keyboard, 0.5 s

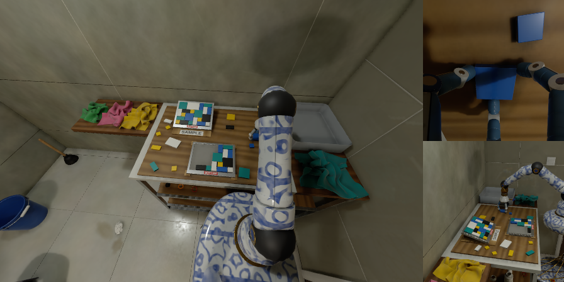R 287 677 548, 0 100 0, -79 0 62, 59, tips 0 -35 147, 37 21 147, -30 18 147. Base. Head 6 53. Camera 704, 0 80 60, 100 0 0

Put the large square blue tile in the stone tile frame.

> a23 r46 s13 k1 x16 index -1 -1 0
